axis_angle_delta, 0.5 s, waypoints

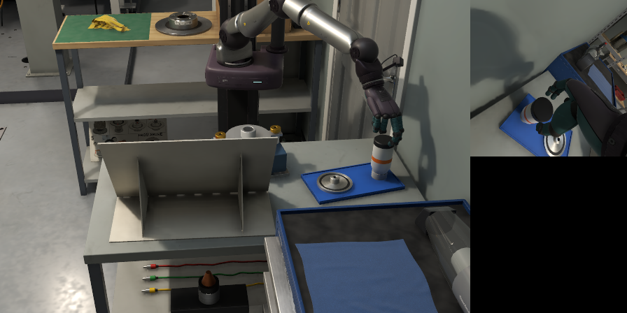R 658 465 146, 0 0 -100, 87 49 0, 63, tips 15 8 124, 24 86 126, 6 86 125, -10 40 66, -22 39 60. Base. Camera 2093 168 958, -84 -7 -53, -8 100 0

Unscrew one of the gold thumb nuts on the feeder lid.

position: -1.8 -9.6 4.3; rotation: -0.01 -0.01 -1.00 33.1; gripper: 6.2; index: 0.0 0.0 0.0; middle: 0.0 0.0 0.0; ring: 0.0 0.0 0.0; little: 0.0 0.0 0.0
base: 0.0 0.0 0.0
